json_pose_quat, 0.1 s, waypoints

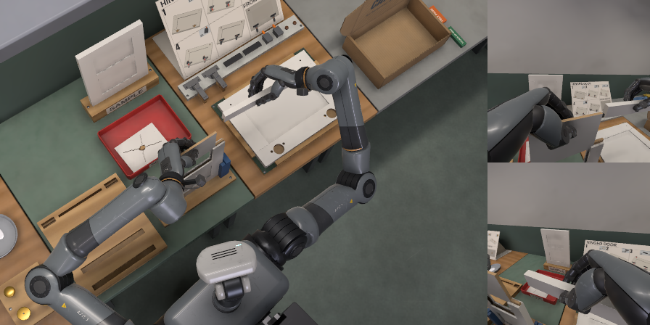R 382 -440 360, 10 61 -78, 99 -12 4, 9, tips 17 32 124, 24 58 124, 6 56 123, -13 56 120. L 389 -209 359, -2 -71 -70, -97 18 -14, 0, tips 17 -38 123, 24 -54 125, 6 -53 124, -13 -51 121. Base. Camera -44 216 1929, 19 -30 -94, -70 -71 8
{"right": {"position": [0.382, -0.440, 0.360], "rotation": [0.206, -0.703, -0.630, -0.259], "gripper": 0.009, "thumb": [0.017, 0.032, 0.124], "index": [0.024, 0.058, 0.124], "middle": [0.006, 0.056, 0.123], "ring": [-0.013, 0.056, 0.120]}, "left": {"position": [0.389, -0.209, 0.359], "rotation": [0.248, 0.571, -0.726, 0.294], "gripper": 0.000, "thumb": [0.017, -0.038, 0.123], "index": [0.024, -0.054, 0.125], "middle": [0.006, -0.053, 0.124], "ring": [-0.013, -0.051, 0.121]}, "base": [0.000, 0.000, 0.000]}

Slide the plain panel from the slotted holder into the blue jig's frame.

{"right": {"position": [0.381, -0.440, 0.360], "rotation": [0.208, -0.702, -0.629, -0.261], "gripper": 0.000, "thumb": [0.021, 0.067, 0.108], "index": [0.023, 0.038, 0.114], "middle": [0.006, 0.042, 0.115], "ring": [-0.013, 0.053, 0.119]}, "left": {"position": [0.389, -0.208, 0.331], "thumb": [0.021, -0.068, 0.108], "index": [0.022, -0.033, 0.114], "middle": [0.006, -0.047, 0.122], "ring": [-0.012, -0.044, 0.117]}, "base": [0.001, 0.000, -0.001]}
